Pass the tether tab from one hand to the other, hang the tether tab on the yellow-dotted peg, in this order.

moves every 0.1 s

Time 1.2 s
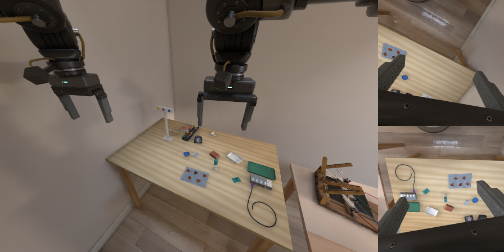C532 R520551325500600500402500519110e563487279 L423550334500600500402500518110e391483278

hold
B505500498
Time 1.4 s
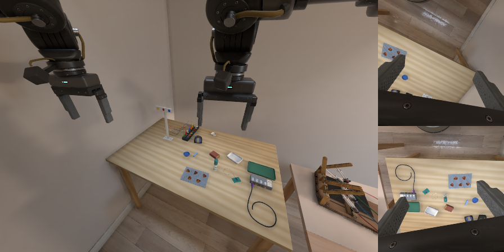C532 R520551325500600500402500519110e563487279 L423550334500600500402500518110e391483278

B517500492
B532500483
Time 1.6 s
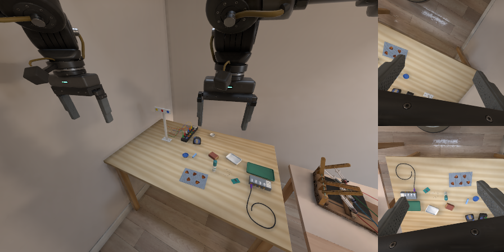C532 R520550326500600501402500519110e563487280 L423549334501600501402500518110e391484278

B545499476
R504504509 L504503509 B553499472
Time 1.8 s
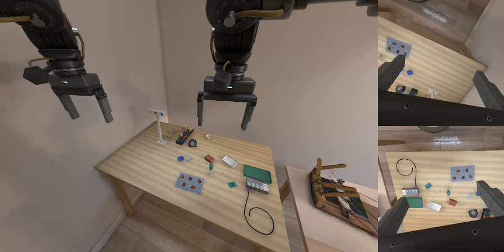C532 R520550325500600501402500519110e562487278 L423549334501600501402500518110e391484275

B554499473
B548499476
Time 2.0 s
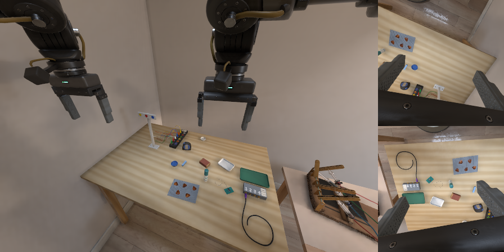C532 R520551325500600499402500519110e561487275 L423550334500600499402500518110e390483273

R499497494 B538499480
B523500488
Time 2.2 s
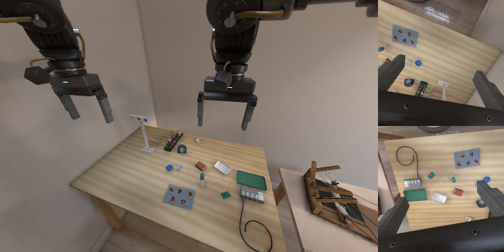C532 R520551325500600499402500519110e562487276 L423550334500600499402500518110e390483275

L497497492
hold
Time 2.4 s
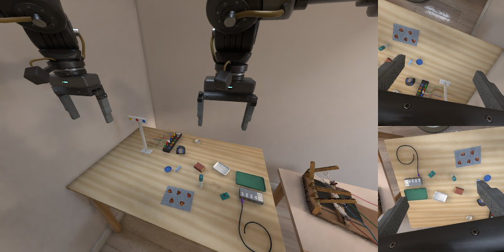C532 R520551325500600500402500519110e562487278 L423550334500600500402500518110e391483278

hold
hold
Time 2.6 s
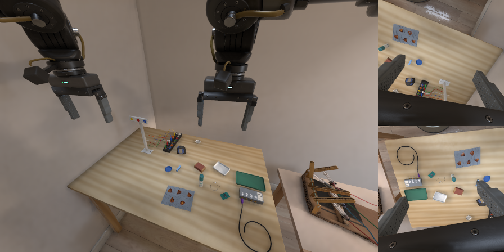C532 R520550325500600500402500519110e563487280 L423549334500600500402500518110e392483279

hold
hold
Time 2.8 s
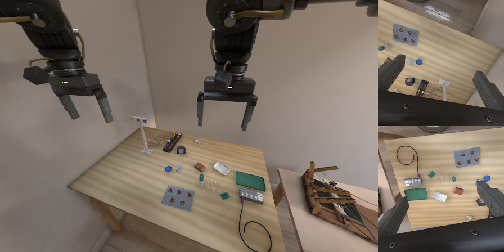C532 R520551325500600500402500519110e563487279 L423550334500600500402500518110e391483278

hold
L500499498
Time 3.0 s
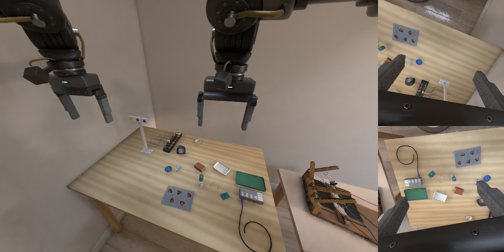C532 R520551325500600500402500519110e563487278 L423550334500600500402500518110e391483278

R499499498
hold
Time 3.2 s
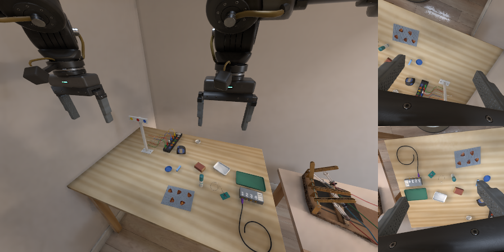C532 R520550325500600500402500519110e563487279 L423550334500600500402500518110e391483279

hold
R501501501500498500500
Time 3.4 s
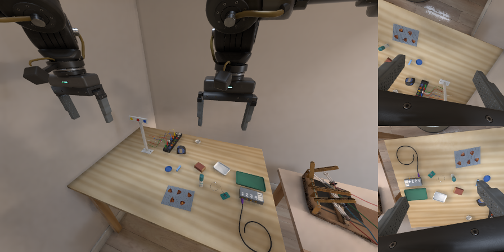C532 R520551325500600500402500518110e563487279 L423550334500600500402500518110e391483278

R502503501500494501494e505498497
R504507501501486502500e513496494
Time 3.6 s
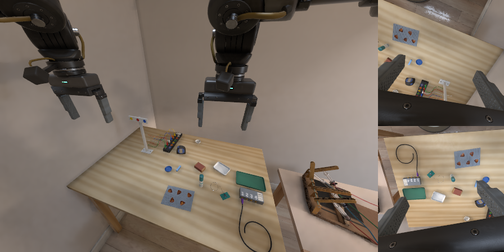C532 R521551326499600500401499513104e563487278 L423550334500600500402500518110e391483278

R507512500502476503484e522497495
R511520499504467504500e532502499
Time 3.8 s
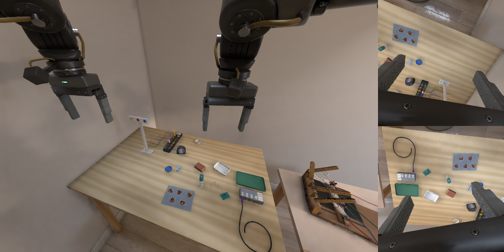C532 R522554326497600502400497494094e567486278 L423550334500600500402500518110e392483278

R513526499506462504489
R515531496508461503500
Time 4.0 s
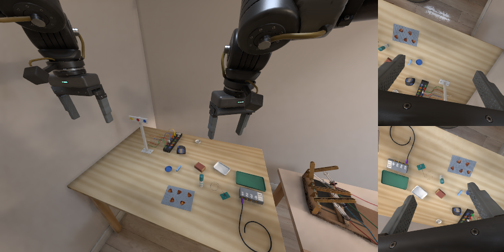C532 R525560325494600505406496467083e575487278 L423550334500600500402500518110e391483278

R515534493510462501487
R515536491512464500500
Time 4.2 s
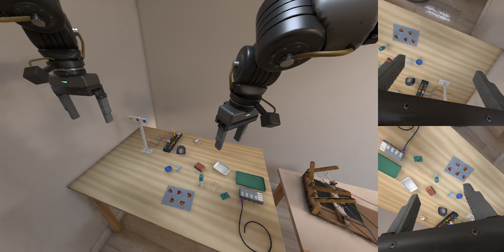C532 R528567324492599510417499444070e583490278 L423550334500600500402500518110e391483278

R514538490513465499490e533511499
R515538491513465497500
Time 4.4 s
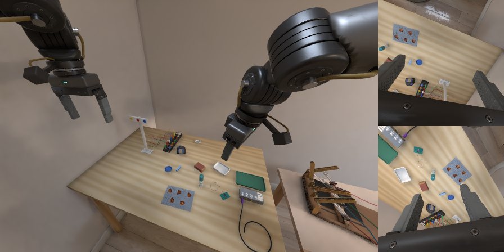C532 R530575322489598517434506425060e590492278 L423550334500600500402500518110e391483278

R515539492513465496500
R515538494513466495500
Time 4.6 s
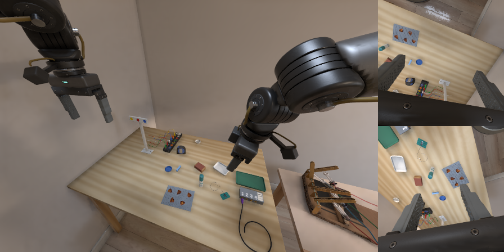C532 R534583321487596523454515412060e595495279 L423550334500600500402500518110e391483278

R514539496513466495500
R513539498512465494500e518522510
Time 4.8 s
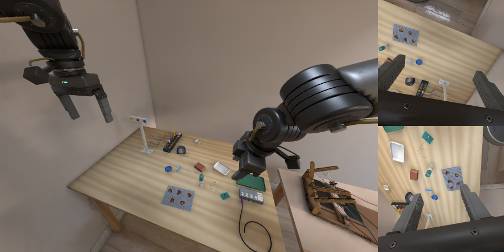C532 R536591320485595529477525406060e599499280 L423550334500600500402500518110e391483278

R512540499511465493500e517525512
R512540502511465492500e516529515
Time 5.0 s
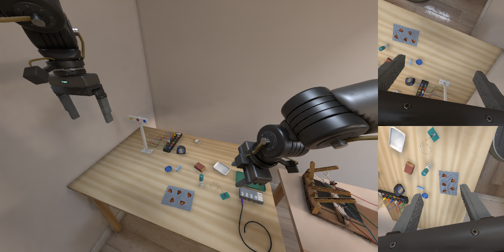C532 R539599320482593532502532405060e603504283 L423549334500600500402500518110e391483278

R511541505511465491500e517534517
R510542508510465491500e516538517
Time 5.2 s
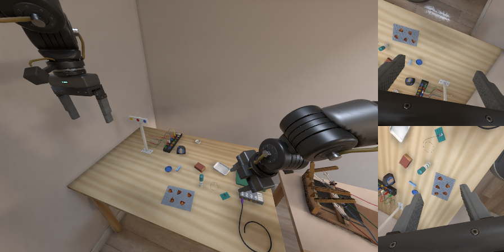C532 R541608321480592534527539412060e606511286 L423550334500600500402500518110e391483278

R509542510509465490500e514539516
R509543513507466489500e511539515
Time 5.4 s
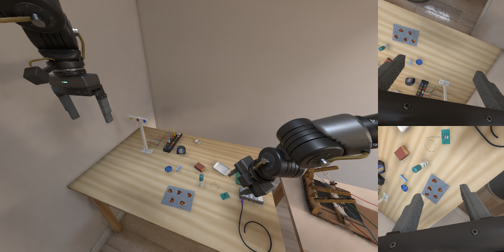C532 R543616323478591534550540424060e609519289 L423550334500600500402500518110e391483278

R507544514506466489500e507539515
R506543517505468489500
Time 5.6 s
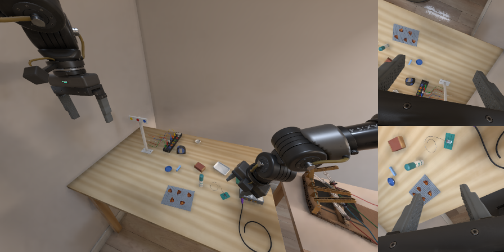C532 R544625326477592532569538439060e611526293 L423549334500600500402500518110e391483278

R506543519504468488500
R505544521502469488500
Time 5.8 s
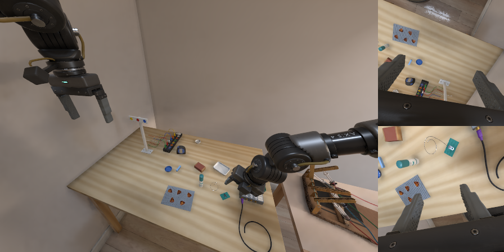C532 R545634330479593529584533457060e610534296 L423550334500600500402500518110e391483278

R504543522501470488500
R503543524500471488500e482533518
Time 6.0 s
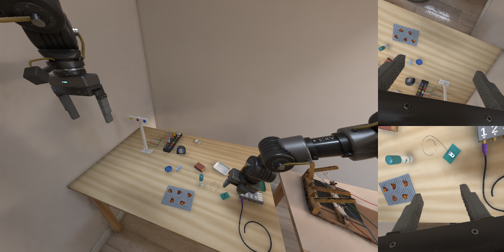C532 R546643335481595525593525475060e608540299 L423550334500600500402500518110e391483278

R503542525498473488500e479534518
R502543526497474489500e475539518
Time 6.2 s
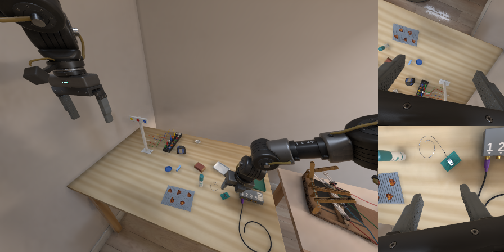C532 R547652340485597520598517493060e604547303 L423550334500600500402500518110e391483278

R501542526496475489500e470533517
R501542525496476489500e462530517
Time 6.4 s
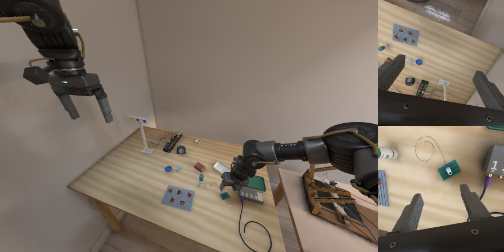C532 R547660345489598514599510510060e598554306 L423549334500600500402500518110e391483278

R500538525496478490500e458527516
R500532521496483492500e465528510
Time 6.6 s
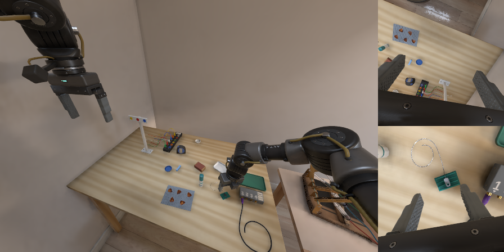C532 R547668350494599509597504524060e589560310 L423549334500600500402500518110e392484278

R500523516497488494500
R500515509498492496500
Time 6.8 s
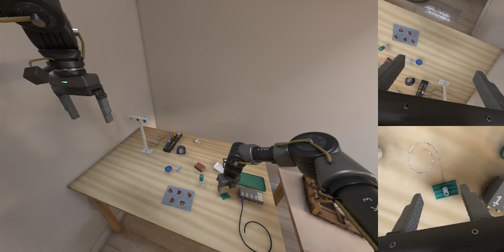C532 R547672353496600507595501531060e584565311 L423550334500600500402500518110e392483278

R500507505
R501503502
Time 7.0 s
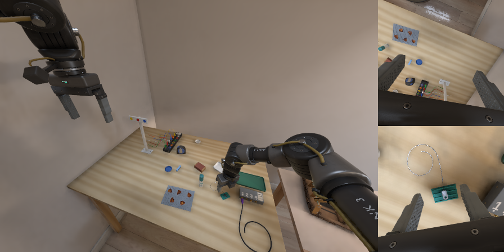C532 R547674354497600506594500533060e580566312 L423550334500600500402500518110e391483278

hold
hold
R500499500500499500500
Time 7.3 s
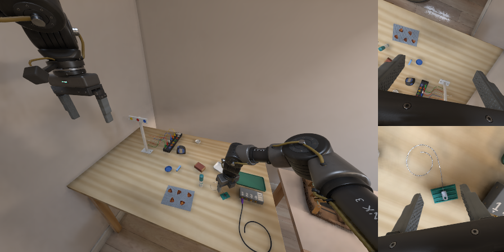C532 R547674354497600506594500533060e580567312 L423549334500600500402500518110e391483278

hold
hold
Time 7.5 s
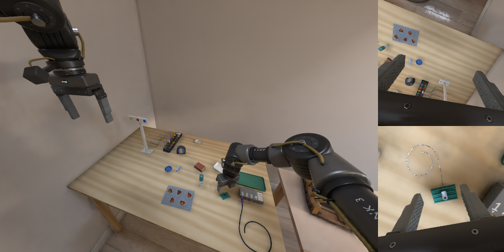C532 R547674354497600506594500534060e580566312 L423549334500600500402500518110e391483278

hold
R500502499500501500497
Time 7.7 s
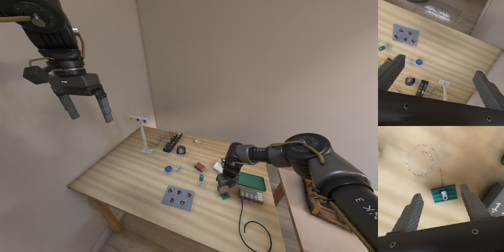C532 R547674354497600506594500534060e580566312 L423549334500600500402500518110e391483278

R501504498
R502508497500500500500
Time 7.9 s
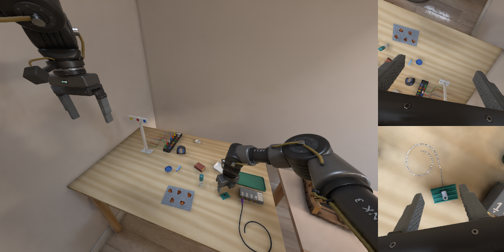C532 R547675354498600506594500533057e580567312 L423549334500600500402500518110e391483278

R503511496500499500496e504513499
R502514496e503514498
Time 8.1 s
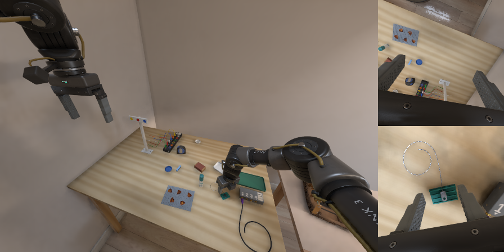C532 R548677353497600506594500534053e581569312 L423549334500600500402500518110e391483278

R502514497500500500496
R501512499
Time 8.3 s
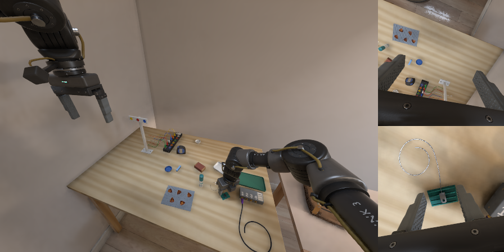C532 R548680352497600506594500534049e581572311 L423549334500600500402500518110e391483278

R501510499500499500496
R500507500
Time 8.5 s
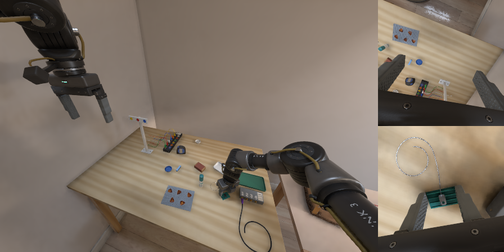C532 R548682352497600506594500535045e581573311 L423550334500600500402500518110e391483278

R500505499501500500496
hold
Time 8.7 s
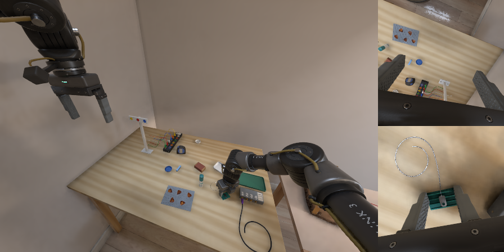C532 R548683352497600507594500535041e581574311 L423550334500600500402500518110e391483278

R500501500500500500496
R500501500
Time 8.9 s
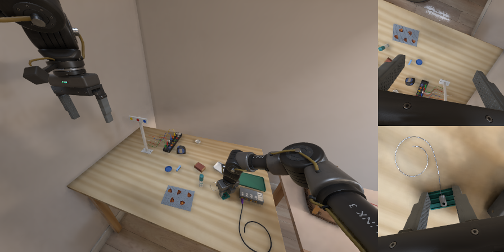C532 R548683352497600507594500535037e581574311 L423549334500600500402500518110e391483278

R500501500500500500496
hold
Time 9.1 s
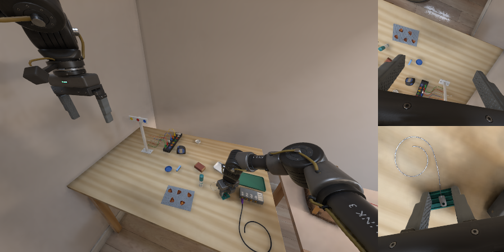C532 R548683352498600507594500535033e581574311 L423550334500600500402500518110e391483278

R500501500500500500496
hold
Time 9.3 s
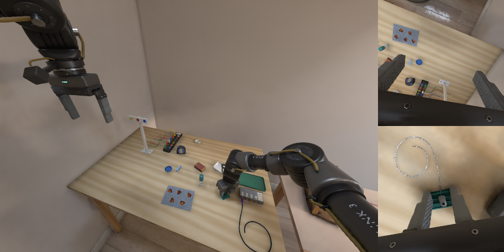C532 R548683352498600507594500535029e581574311 L423550334500600500402500518110e391483278

R500501500500500500496
hold
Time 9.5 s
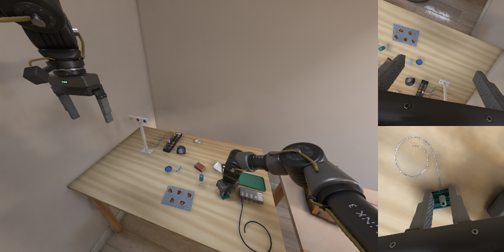C532 R548683352498600507594500535025e581574311 L423550334500600500402500518110e391483278

R500501500500500500496
hold
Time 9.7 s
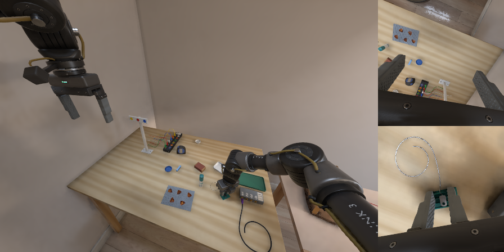C532 R548683352498600507594500535021e581574311 L423550334500600500402500518110e391483278

R501501500500500500496
hold
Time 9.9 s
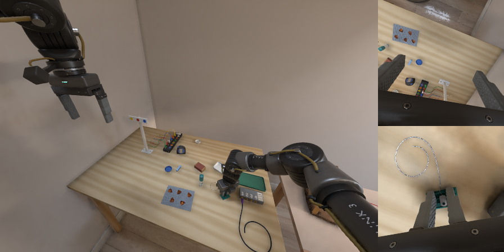C532 R548683352498600507594500535018e581574311 L423550334500600500402500518110e391483278

R501501500500500500496
hold
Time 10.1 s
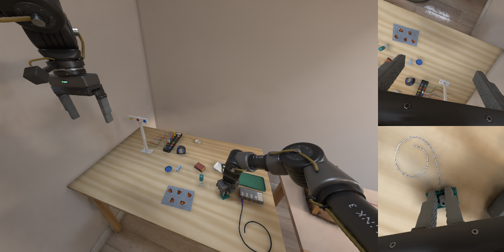C532 R548683352498600507594500535014e581574311 L423550334500600500402500518110e391483278

R500501500500500500496
hold
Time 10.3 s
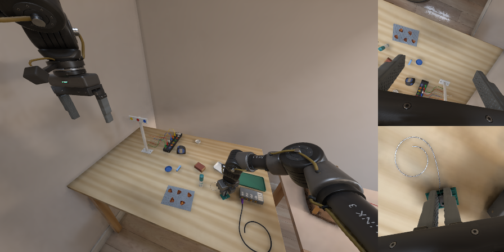C532 R548683352498600507594500535010e581574311 L423550334500600500402500518110e391483278

R500501500500500500497
hold
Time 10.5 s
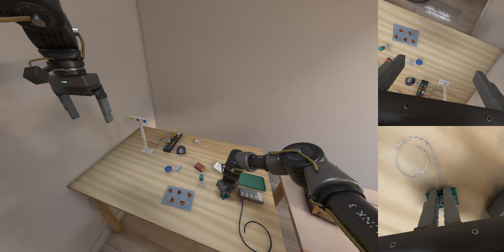C532 R548683352498600507594500535009e581574311 L423550334500600500402500518110e391483278

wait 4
R500498500
R500494500
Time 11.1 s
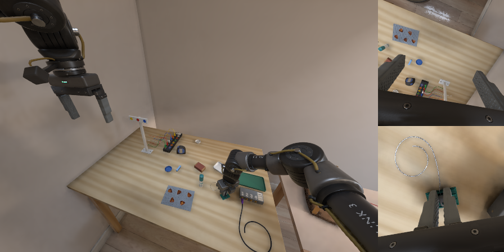C532 R548682352498600507594500535009e581574311 L423550334500600500402500518110e391483278

R499488500500499501500
R498482499501498502500 L500500500500500500497
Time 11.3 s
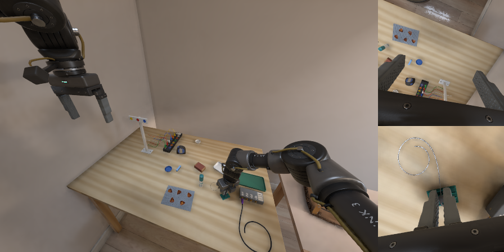C532 R548680352497600507594501535009e581572311 L423550334500600500402500518110e391483278

R497475499501498503500 L500501499501501499500
R495471498501499505500 L499503499503504497481e490503493
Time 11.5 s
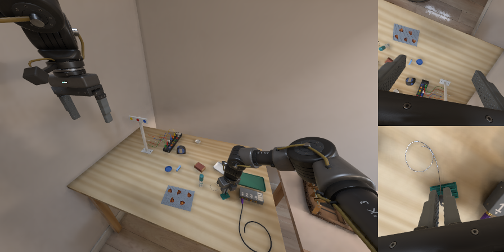C532 R547675352494600508593502537009e584569311 L423550334501600501402501519100e391484278

R493465498502501507500 L499508500507510494500
R490461496502502510500 L498514500512515490471
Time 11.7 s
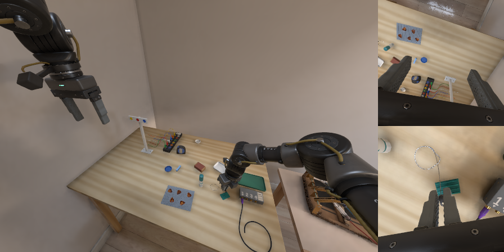C532 R545667351489599509593507536009e588564310 L422552334506600506404504527084e386485276

R487456496501504513500 L499520500517522486500
R484454495501505516500 L500524500521527484460
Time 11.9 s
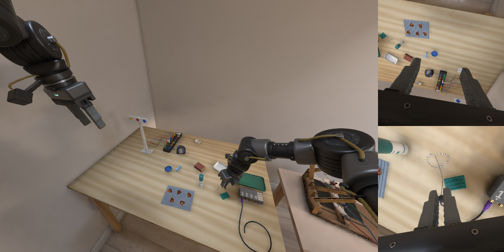C532 R543658351480597511593515533009e594560308 L422556334518597516410509543057e375492273

R480456494501507519500 L503526500523528484471
R479457493500508522500e537492482 L507527500525528483476
